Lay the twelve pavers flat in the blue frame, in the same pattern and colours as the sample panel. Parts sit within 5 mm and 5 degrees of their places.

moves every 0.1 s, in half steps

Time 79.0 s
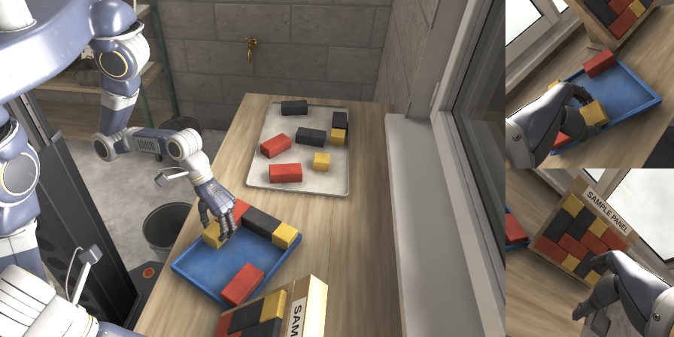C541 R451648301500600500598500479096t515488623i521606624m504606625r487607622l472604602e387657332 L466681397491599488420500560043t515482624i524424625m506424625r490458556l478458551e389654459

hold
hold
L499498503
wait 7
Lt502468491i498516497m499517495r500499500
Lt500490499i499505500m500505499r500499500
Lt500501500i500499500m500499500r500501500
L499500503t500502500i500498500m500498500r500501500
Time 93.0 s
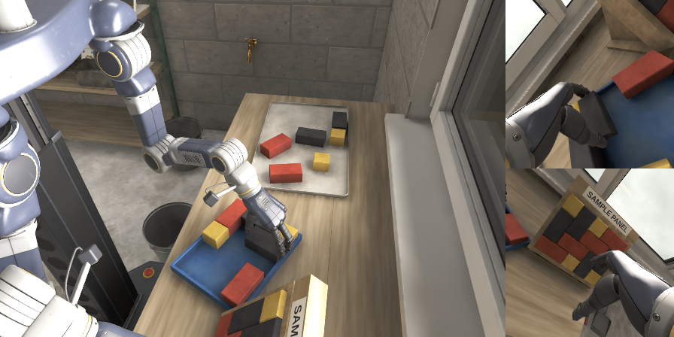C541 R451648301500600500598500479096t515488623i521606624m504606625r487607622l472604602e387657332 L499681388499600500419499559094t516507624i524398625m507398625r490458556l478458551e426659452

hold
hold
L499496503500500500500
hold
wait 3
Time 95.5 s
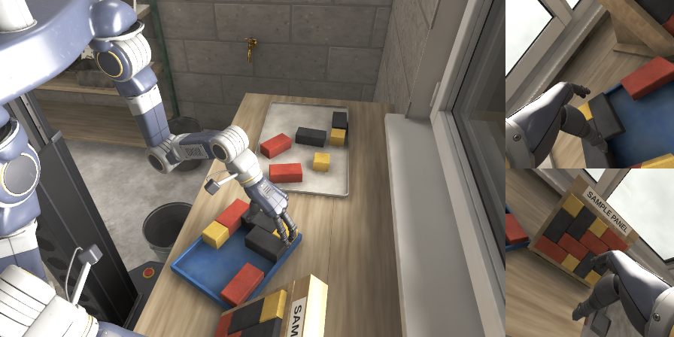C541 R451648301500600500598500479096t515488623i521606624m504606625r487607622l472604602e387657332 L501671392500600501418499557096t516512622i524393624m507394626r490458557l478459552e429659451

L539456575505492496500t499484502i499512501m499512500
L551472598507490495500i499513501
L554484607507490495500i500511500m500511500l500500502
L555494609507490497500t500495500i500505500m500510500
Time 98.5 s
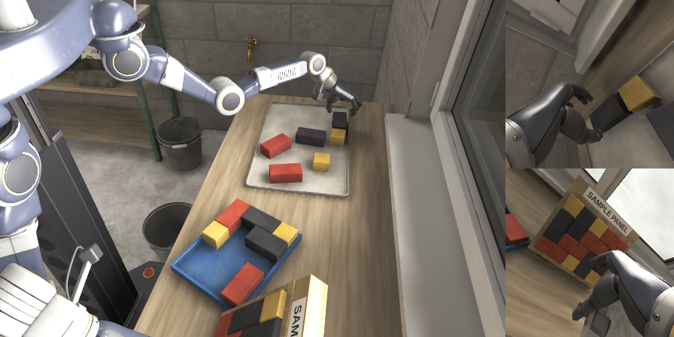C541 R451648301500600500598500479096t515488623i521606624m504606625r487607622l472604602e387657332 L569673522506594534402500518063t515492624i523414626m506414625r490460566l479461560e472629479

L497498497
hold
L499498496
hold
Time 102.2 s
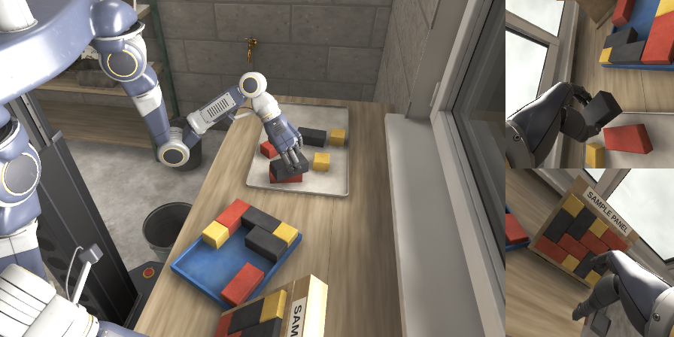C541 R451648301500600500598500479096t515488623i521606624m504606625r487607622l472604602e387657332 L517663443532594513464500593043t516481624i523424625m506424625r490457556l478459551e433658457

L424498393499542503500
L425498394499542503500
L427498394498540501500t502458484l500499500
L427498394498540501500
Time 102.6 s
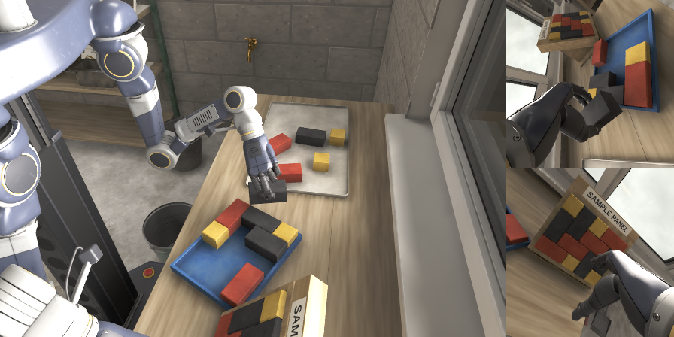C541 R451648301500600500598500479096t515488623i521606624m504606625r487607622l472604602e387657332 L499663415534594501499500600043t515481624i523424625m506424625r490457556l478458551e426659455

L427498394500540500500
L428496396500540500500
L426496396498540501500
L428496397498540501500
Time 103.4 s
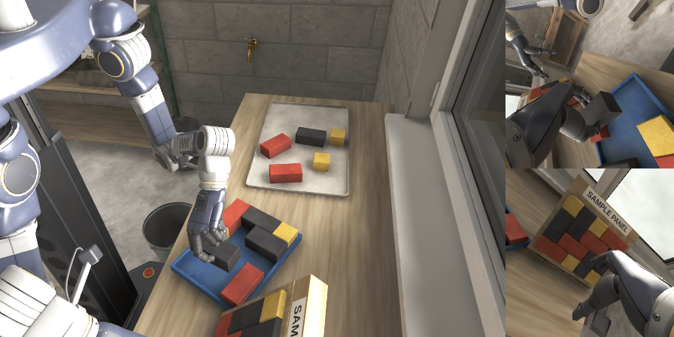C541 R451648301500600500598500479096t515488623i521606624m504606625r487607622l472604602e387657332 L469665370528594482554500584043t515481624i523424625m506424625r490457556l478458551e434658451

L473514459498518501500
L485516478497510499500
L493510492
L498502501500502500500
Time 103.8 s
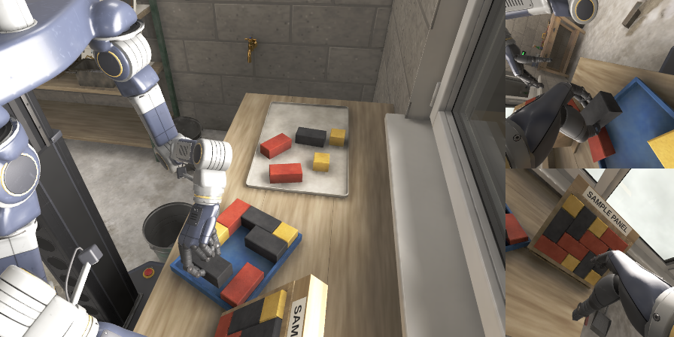C541 R451648301500600500598500479096t515488623i521606624m504606625r487607622l472604602e387657332 L466668365527594480559500580043t515481624i523424625m506424625r490457556l478458551e435657449

L500496504500500500500
hold
L499498503
L499502503
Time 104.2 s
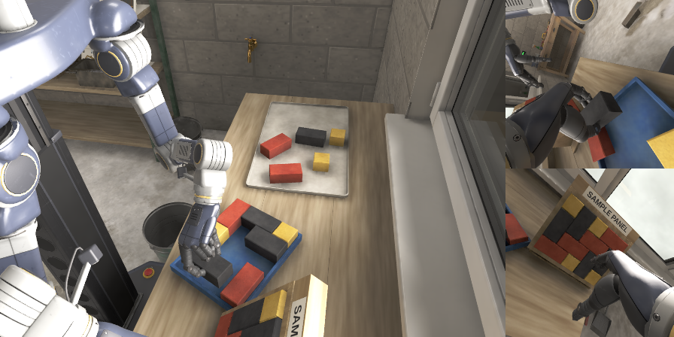C541 R451648301500600500598500479096t515488623i521606624m504606625r487607622l472604602e387657332 L466668365527594480559500580043t515481624i523424625m506424625r490457556l478458551e435657449

L499506503
L499512503501500502500
L497518503
L500522504
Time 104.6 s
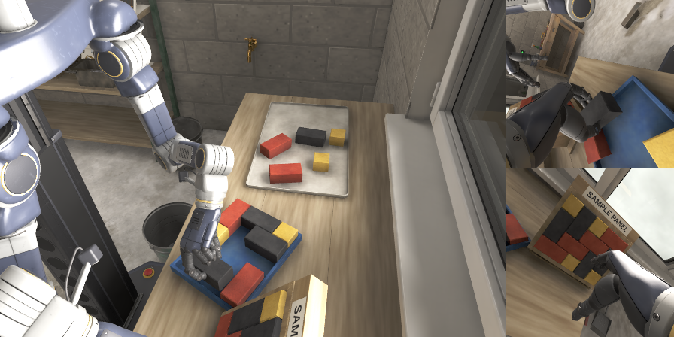C541 R451648301500600500598500479096t515488623i521606624m504606625r487607622l472604602e387657332 L466672366526594480559500580043t515481624i523424625m506424625r490457556l478458551e434658450

L500524504
L500522504
L499522503
L500520500
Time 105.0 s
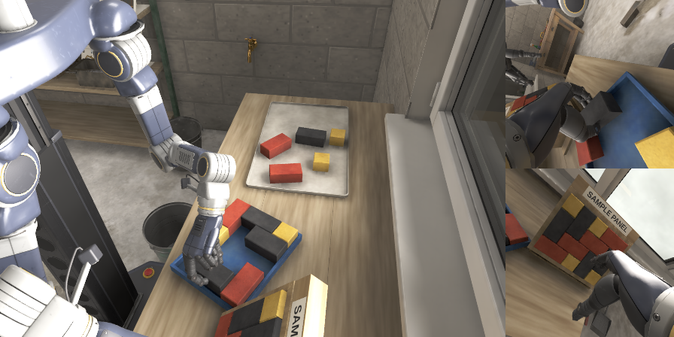C541 R451648301500600500598500479096t515488623i521606624m504606625r487607622l472604602e387657332 L467678366526594480559500580043t515481624i523424625m506424625r490457556l478458551e431658451

L498518496
L498512496
L499504496
hold
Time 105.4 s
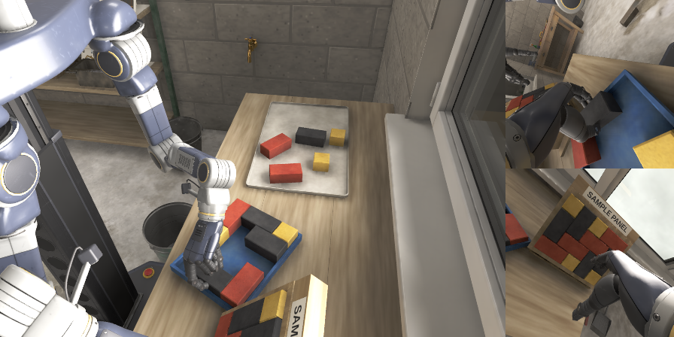C541 R451648301500600500598500479096t515488623i521606624m504606625r487607622l472604602e387657332 L466681365526594481559500580043t515481624i524424625m506424625r490457556l478458551e430658451

hold
hold
L503500501t501475494i499513498m500513497
Lt500498500i500501500m500501500
Lt500501500i500499500m500499500
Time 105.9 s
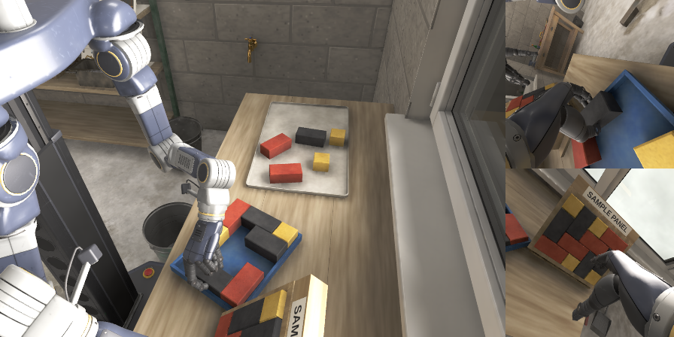C541 R451648301500600500598500479096t515488623i521606624m504606625r487607622l472604602e387657332 L466681365526594480559500580045t515483625i524423625m506423625r490457556l478458551e430658451

Lt500503500i500498500m500498500
Lt500503500i500497500m500497500
Lt500508500i500494500m500494500r500501502l500501501
Lt500506500i500494500m500494500r500502504l501502504
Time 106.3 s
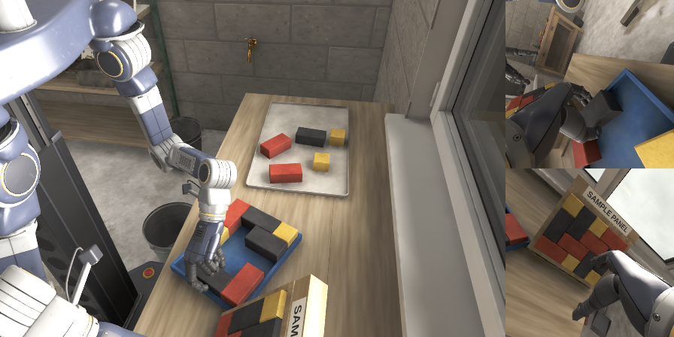C541 R451648301500600500598500479096t515488623i521606624m504606625r487607622l472604602e387657332 L467681365526594480559500581055t515488625i524418625m506418625r490457557l478459551e430658451

L496500502t500503500i500498500m500497500r500503505l501502506
L496490502t500504500i500497500m500496500r500502506l501501503
L497472503t500503500i500499500m500499500r500500504l500500502
L505454511500498500500t500502500m500499500r500499504l500500502
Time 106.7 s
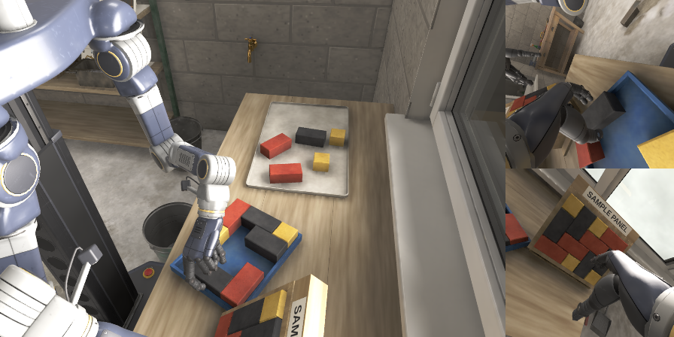C541 R451648301500600500598500479096t515488623i521606624m504606625r487607622l472604602e387657332 L467678365526594480559500580063t515492625i524415625m506414625r490460562l478460556e431658451

L519442527500496500500r500500502
L534444547501494502500r500500502
L549460567503492503500l501500502
L558476578503490503500r500500501
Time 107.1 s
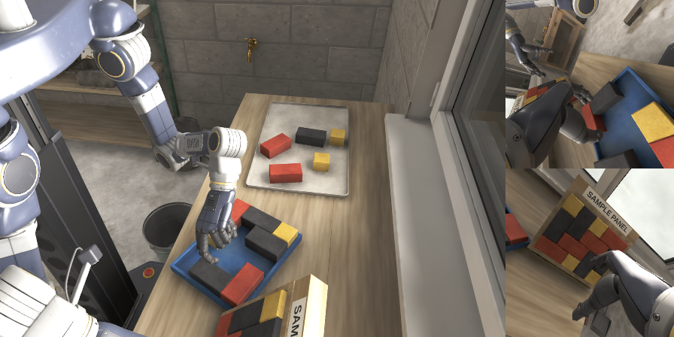C541 R451648301500600500598500479096t515488623i521606624m504606625r487607622l472604602e387657332 L476667377526595483555500584063t515492625i524415625m506414625r490459565l478460558e435657451

L562488583501490504500
L562494583501490504500l500501501
L562498583503490503500
L562500583503490503500
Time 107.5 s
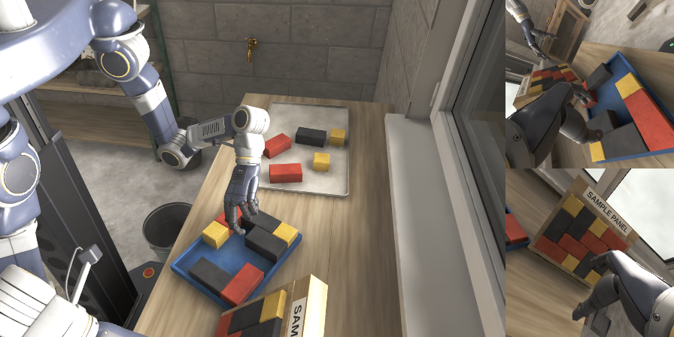C541 R451648301500600500598500479096t515488623i521606624m504606625r487607622l472604602e387657332 L490666395525596486548500588063t515492625i524415625m506414625r490459566l478461560e437657454

L563500582503490503500
L563498580503490503500
L561498581502490504500
L562500583502490504500e536486524
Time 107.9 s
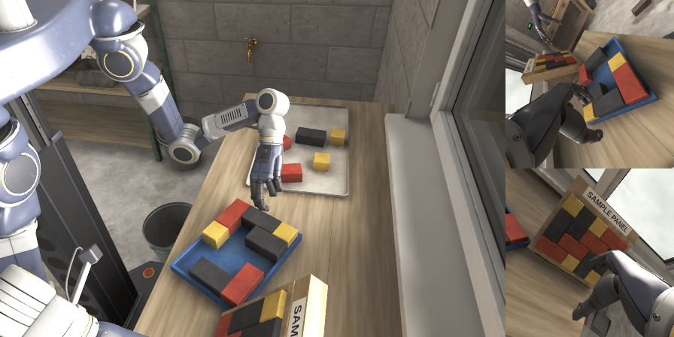C541 R451648301500600500598500479096t515488623i521606624m504606625r487607622l472604602e387657332 L504666414523597489541501591063t515492625i524415625m506414625r490459566l478461560e443655457

L562500583503490503500e539482527
L562498583503490501500
L561498581501490502500
L561498581502490504500
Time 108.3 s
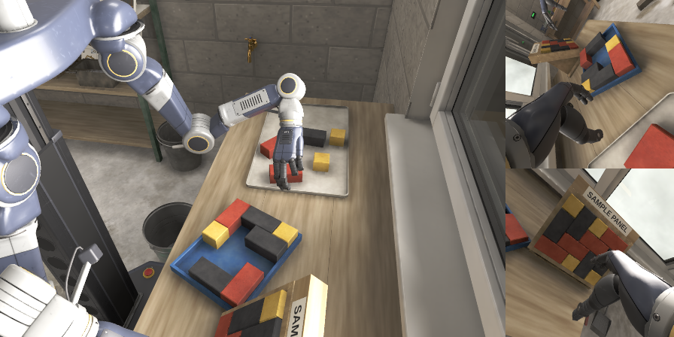C541 R451648301500600500598500479096t515488623i521606624m504606625r487607622l472604602e387657332 L516666430521597491535501594063t515492625i524415625m506414625r490459566l478461560e452650463

L561498581503490503500
L561498581503490503500
L561498581501490502500
L562500583501490502500
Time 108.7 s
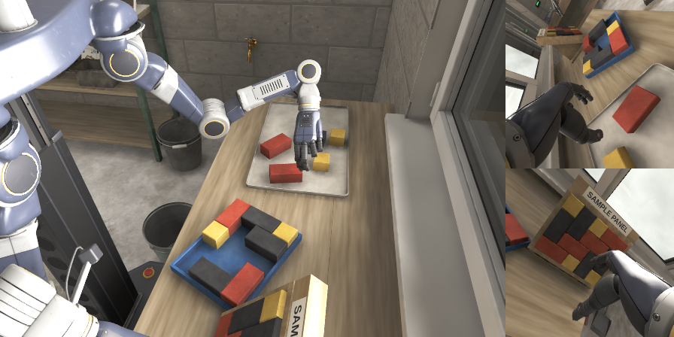C541 R451648301500600500598500479096t515488623i521606624m504606625r487607622l472604602e387657332 L532666451519598494527501596063t515492625i524415625m506414625r490459566l478461560e462642469

L562502583503490503500
L556508574503490503500
L546520561501492502500
L531528544500494500500
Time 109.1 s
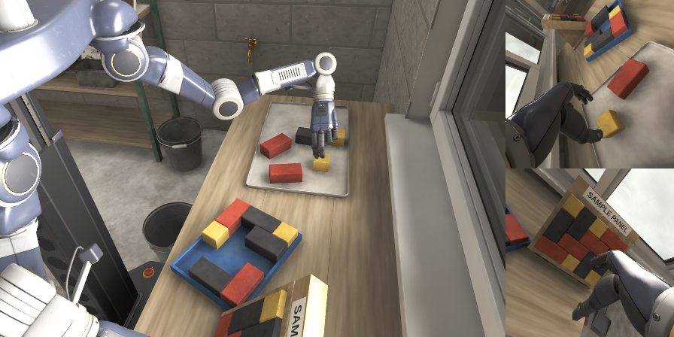C541 R451648301500600500598500479096t515488623i521606624m504606625r487607622l472604602e387657332 L544669467516599496520501598063t515492625i524415625m506414625r490459566l478461560e472631476

L516528524502496499500
L506522509502498499500
hold
L497500499
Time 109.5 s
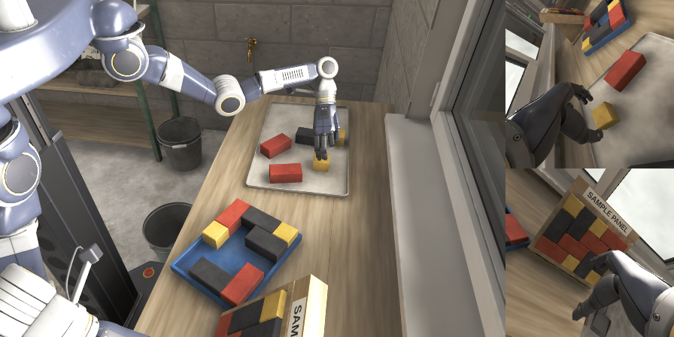C541 R451648301500600500598500479096t515488623i521606624m504606625r487607622l472604602e387657332 L545673469517599497519500598063t515492625i524415625m506414625r490459566l478461560e473628477

hold
hold
L497514499
L497530499
L497534499t500492500i499504500m500504500l501500499
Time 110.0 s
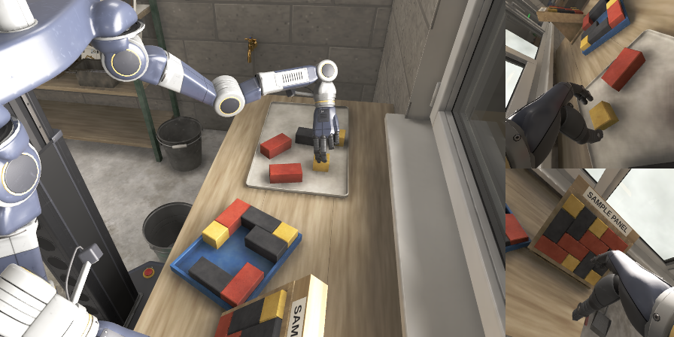C541 R451648301500600500598500479096t515488623i521606624m504606625r487607622l472604602e387657332 L545677469516599497519500598063t515492625i524415625m506414625r490459566l478461560e473629477

L497532499t500497500i500503500m500503500l501500500
L497524499t500490500i500511500m500511500
L498514501t500489500i500512500m500512500
L498504501i500512500m500512500
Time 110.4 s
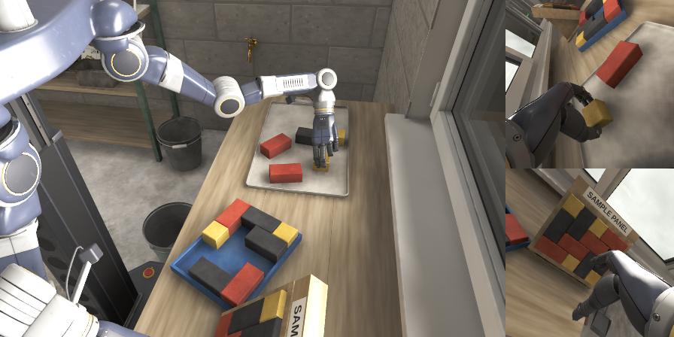C541 R451648301500600500598500479096t515488623i521606624m504606625r487607622l472604602e387657332 L545682468516599497519500598046t515484625i524423626m506423626r490459566l479461560e473629477

Lt500499500i500501500m500501500
Lt502481496i499508498m500507497r500500499l500500498
Lt503464489i498515496m499514494r500500497l500500497
Lt505456484i498521494m499519492
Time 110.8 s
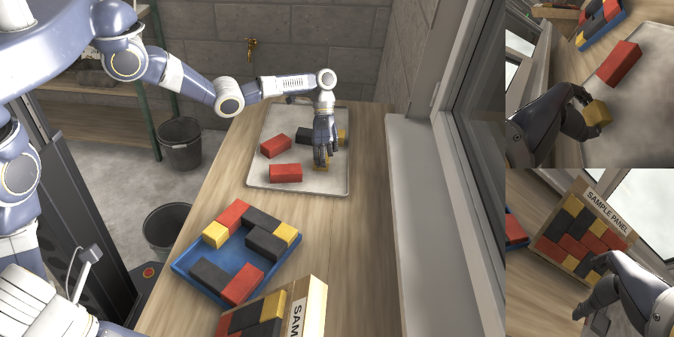C541 R451648301500600500598500479096t515488623i521606624m504606625r487607622l472604602e387657332 L545682469517599497519500598044t515483624i524425625m506424625r490460565l479461558e473629477

Lm499520493r500500497l501500497
L497496499t505457484i498524494m499522493r500500497
L497480499t504457484l501499498
L497458499r500500497l500499498
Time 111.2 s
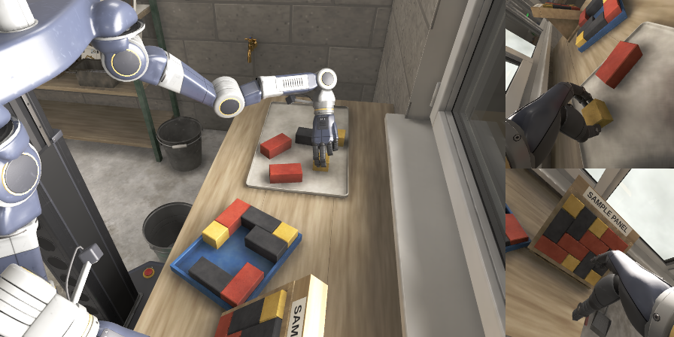C541 R451648301500600500598500479096t515488623i521606624m504606625r487607622l472604602e387657332 L545681468516599497519500598043t515482624i524425625m506425625r490460561l479461555e473629477

L491436495
L481424484500502500500m500522492r500499497l500500498
L455434458500506500500
L429454432500510500500r500499498l500499498
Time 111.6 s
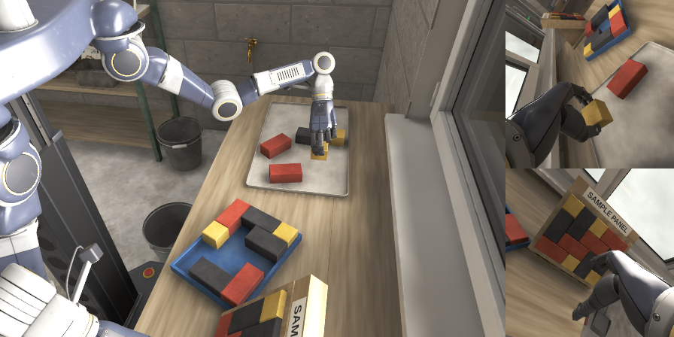C541 R451648301500600500598500479096t515488623i521606624m504606625r487607622l472604602e387657332 L540667464517599497521500598043t515482624i524425626m506425625r490459558l479460553e470633475

L415474418500512500500
L412486417500512500500r499499499e446552479
L412496417499512503500e442542500
L411500418499512503500r499499499l500499499e443534514
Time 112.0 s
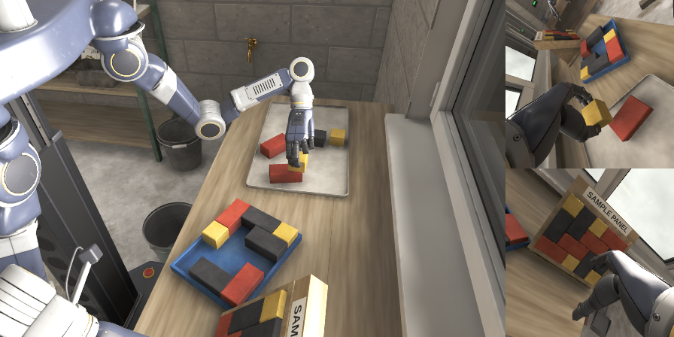C541 R451648301500600500598500479096t515488623i521606624m504606625r487607622l472604602e387657332 L522663445516599496530499596043t515482624i524425626m507425625r490458557l478459552e457645471

L412500415498512501500e447526519
L412498415498512501500e454518521
L412498415498512501500e460518508
L412500415498512501500e462522485
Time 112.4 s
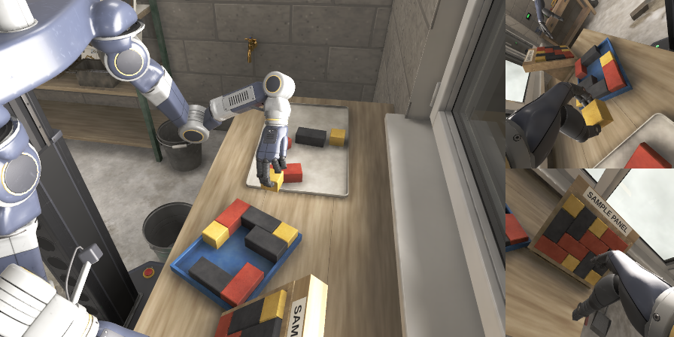C541 R451648301500600500598500479096t515488623i521606624m504606625r487607622l472604602e387657332 L502663427516599494538499592043t515482624i524425626m507425625r490458556l478458551e447650474

L412500415498512501500e465522471
L412500415498512501500
L412500417501512502500
L412498417501512502500
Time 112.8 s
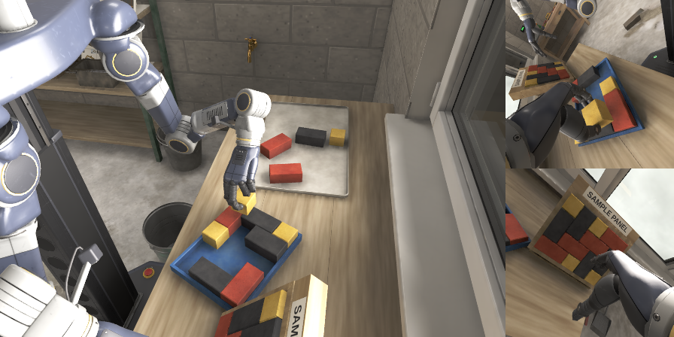C541 R451648301500600500598500479096t515488623i521606624m504606625r487607622l472604602e387657332 L483664407515599493547499588043t515482624i524425626m507425625r490458556l478458551e439655467

L413498419498510501500
L413498419498510501500
L416498422498512501500
L421502428498512501500
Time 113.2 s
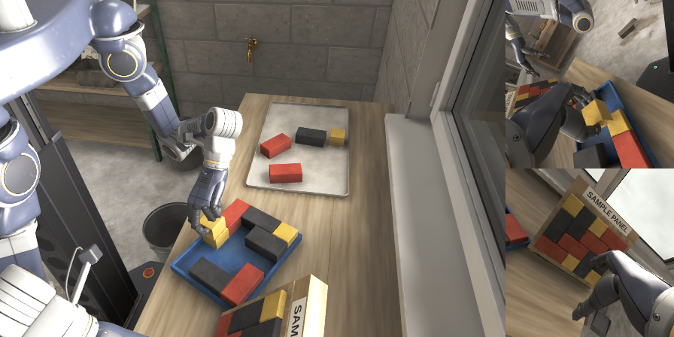C541 R451648301500600500598500479096t515488623i521606624m504606625r487607622l472604602e387657332 L464664388514599491554500584043t515482624i524425626m507425625r490458556l478458551e436657462

L434508438498508501500
L448512452499506498500
L466516470499506498500
L483516485
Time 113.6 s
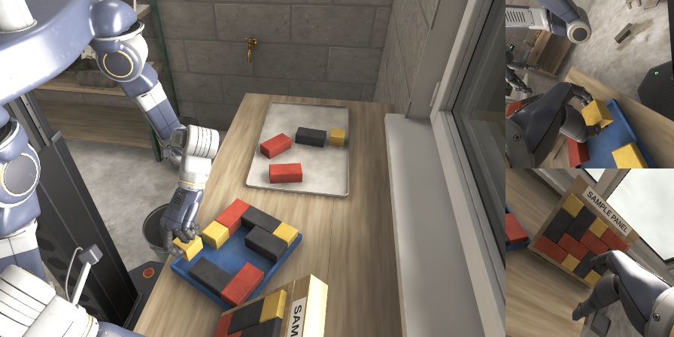C541 R451648301500600500598500479096t515488623i521606624m504606625r487607622l472604602e387657332 L452667377514599491559499581043t515482625i524425626m507425625r490458556l478458551e437657459

L492510497
L496502501498500501500
Lt505458485i497523494r500499500
hold
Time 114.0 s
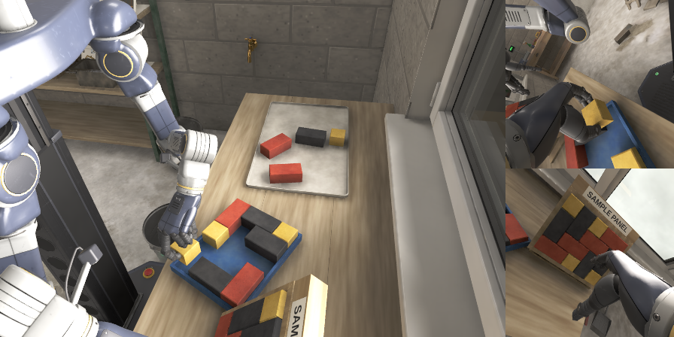C541 R451648301500600500598500479096t515488623i521606624m504606625r487607622l472604602e387657332 L451668376513599490559500581043t515482625i524425626m507425625r490458556l478458551e435657459

hold
hold
L499498503t504457484
L500498504
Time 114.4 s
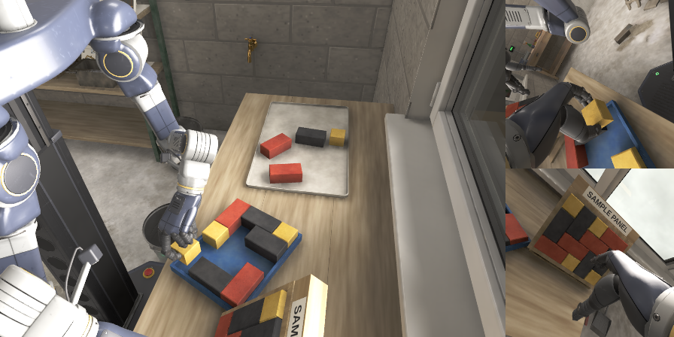C541 R451648301500600500598500479096t515488623i521606624m504606625r487607622l472604602e387657332 L451668376513599490559500581043t516482625i524425626m507425625r490457556l478458551e435657459

hold
hold
hold
L497504499
L498512496499502498500
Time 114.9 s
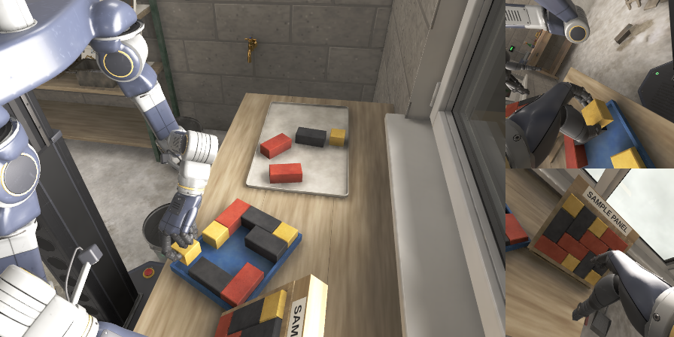C541 R451648301500600500598500479096t515488623i521606624m504606625r487607622l472604602e387657332 L451669376514599490559500581043t516482625i524425626m507425625r490457556l478458551e434657459

L497516499
L498520501
L501522502498500501500
L503524503
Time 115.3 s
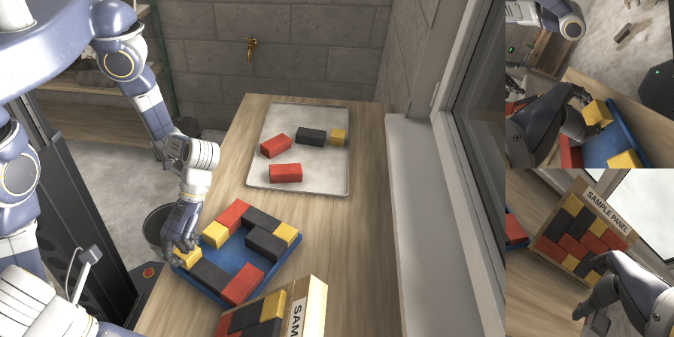C541 R451648301500600500598500479096t515488623i521606624m504606625r487607622l472604602e387657332 L452673376514598489560500580043t516482625i524425626m507425625r490457556l478458551e430658459

L503526503
L501524502
L497522499
L497518497
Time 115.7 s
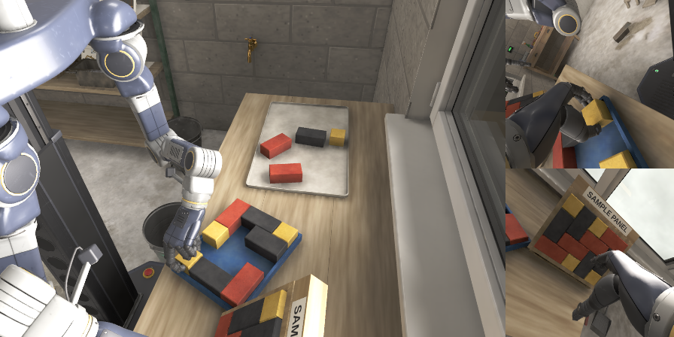C541 R451648301500600500598500479096t515488623i521606624m504606625r487607622l472604602e387657332 L452679376513598489560501580043t516482625i524425625m507425625r490457556l478458551e426659459

L497512499
L497506499
hold
hold
L498498501
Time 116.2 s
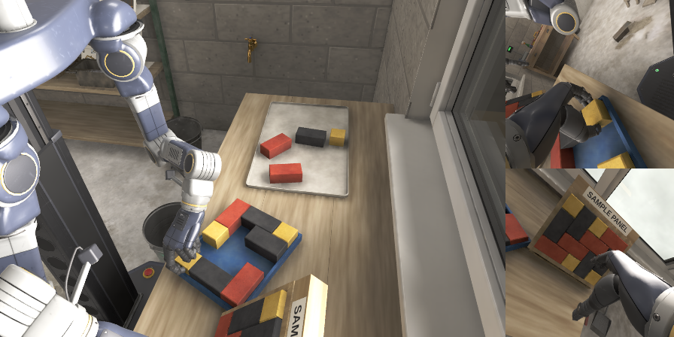C541 R451648301500600500598500479096t515488623i521606624m504606625r487607622l472604602e387657332 L452681376514598489560501580043t516482625i524425625m507425625r490457556l478458551e425659458

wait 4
Lt503457484
hold
hold
Lt503458485i498522494m499521493
Lt501479495i499511498m500510497
Lt500501500i500499500m500500501
Lt500502500i500498500m500498500
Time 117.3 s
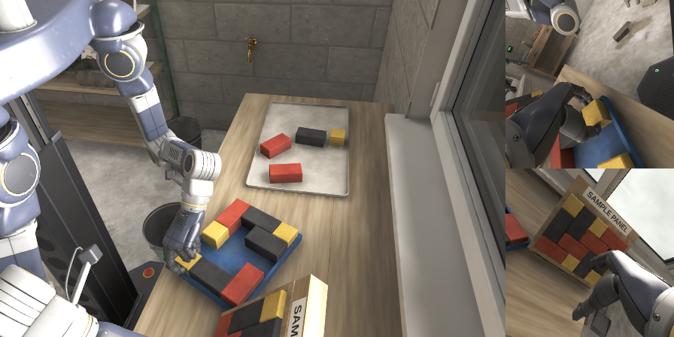C541 R451648301500600500598500479096t515488623i521606624m504606625r487607622l472604602e387657332 L451681375514598489560501580044t515484624i524424626m507424625r490457556l478458551e425659458

Lt500502500i500497500m500497500
L499500503t500502500i500496500m500496500
Lt500507500i500494500m500493500r500501502l500501502
Lt500504500i500497500m500497500r500503504l500501503
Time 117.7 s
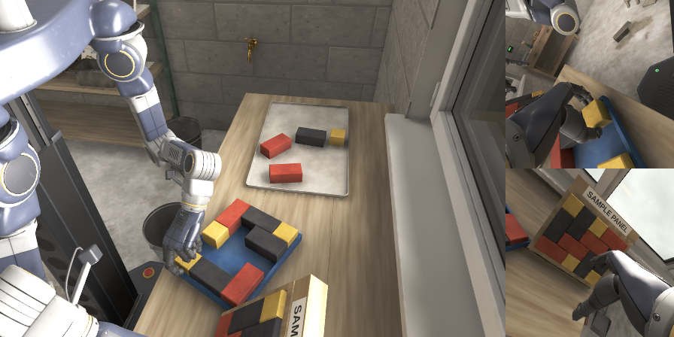C541 R451648301500600500598500479096t515488623i521606624m504606625r487607622l472604602e387657332 L451681375514598489560501580056t515489625i524419626m507418626r490458557l478459552e424659458

Lt500501500r500502507l501502506
L498488501t500503500i500496500m500497500l500501504
L498470501t500502500r500500504l500500503
L509454511500498500500l500500502
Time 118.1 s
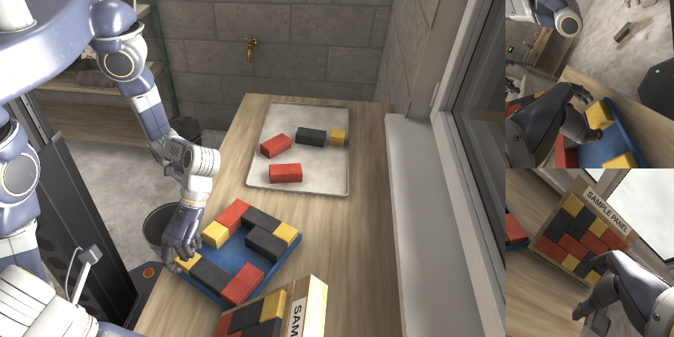C541 R451648301500600500598500479096t515488623i521606624m504606625r487607622l472604602e387657332 L452676376514598489560501580062t515492625i524415626m507415626r490459564l478460557e427659459

L523444530503492501500r500500502
L537450550503488503500r500500502
L550464566502484504500l501500501
L559478576502482504500
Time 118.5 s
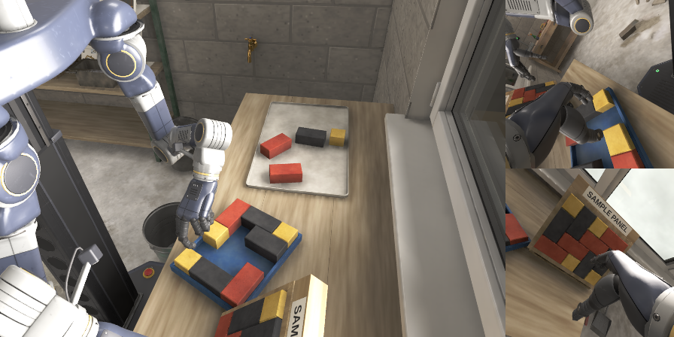C541 R451648301500600500598500479096t515488623i521606624m504606625r487607622l472604602e387657332 L461667388513599492551501586063t515492625i524414626m507415626r490459566l478460558e431658460

L562490578504482505500l501500501
L562496578504482505500
L562500578503482503500l500501501
L562500578502482504500
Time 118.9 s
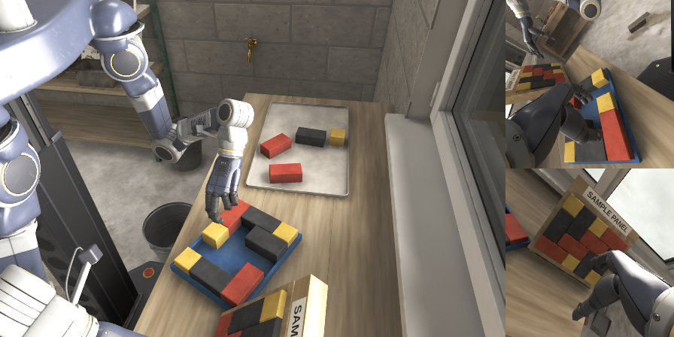C541 R451648301500600500598500479096t515488623i521606624m504606625r487607622l472604602e387657332 L475666405510599495538501592063t515492625i524414626m507415626r490459566l479461559e430658462

L562498578502482504500
L562500578504482505500
L562500578504482505500
L562500578502482504500e531486533
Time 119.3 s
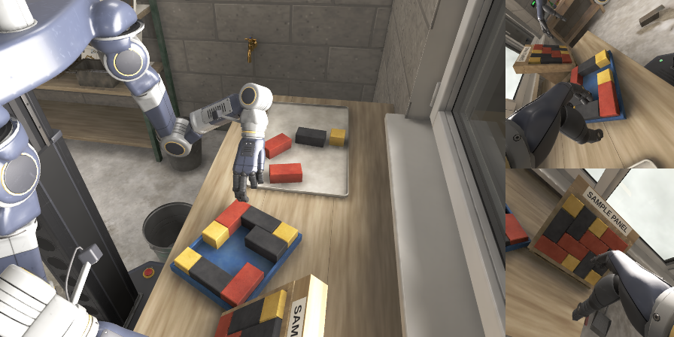C541 R451648301500600500598500479096t515488623i521606624m504606625r487607622l472604602e387657332 L489666423507600498525501597063t515492625i524414626m507415626r490459566l478461560e435656467

L561498577502484504500
L559498577502484504500
L561500577502482504500e532476541
L562500578502482504500e532472547
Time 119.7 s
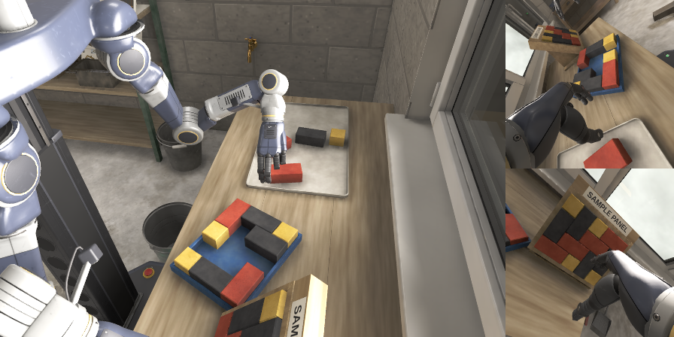C541 R451648301500600500598500479096t515488623i521606624m504606625r487607622l472604602e387657332 L503666440503600499512500599063t515492625i524414626m507415626r490459566l478461560e442652475

L560502579502482504500e532472541
L555510571502482504500
L545520557501486502500
L530524537501490502500
